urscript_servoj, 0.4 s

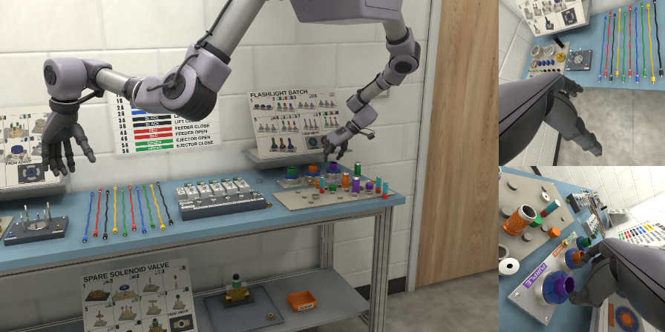R joints -15 45 62 114 -46 -130, 299 -536 956, 38 -13 -92, 49 87 7, 32, tips 15 14 124, 23 78 125, 5 44 74, -11 40 66, -27 37 59. L joints 17 27 85 27 -87 3, 491 451 1141, -37 -5 -93, -93 -7 37, 96, tips 15 12 123, 26 -105 124, 5 -106 125, -16 -106 122, -40 -102 103. Torso joints 781. Base. Camera -441 945 1402, 60 -75 -28, -79 -62 -3
servoj([-0.2544, 0.7881, 1.0750, 1.9930, -0.8073, -2.2760]) # right
rq_move(170) # right
set_thumb([0.015, 0.014, 0.124]) # right
set_index([0.023, 0.078, 0.125]) # right
set_middle([0.005, 0.044, 0.074]) # right
set_ring([-0.011, 0.040, 0.066]) # right
set_little([-0.027, 0.037, 0.059]) # right
servoj([0.3048, 0.4696, 1.4791, 0.4635, -1.5256, 0.0463]) # left
rq_move(0) # left
set_thumb([0.015, 0.012, 0.123]) # left
set_index([0.026, -0.105, 0.124]) # left
set_middle([0.005, -0.106, 0.125]) # left
set_ring([-0.016, -0.106, 0.122]) # left
set_little([-0.040, -0.102, 0.103]) # left
set_torso([0.781])
set_base([0.000, 0.000, 0.0000])

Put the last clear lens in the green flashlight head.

servoj([-0.3024, 0.6471, 1.3975, 1.5344, -0.6777, -1.7897]) # right
rq_move(171) # right
set_little([-0.027, 0.037, 0.058]) # right
set_base([0.000, 0.000, 0.0002])
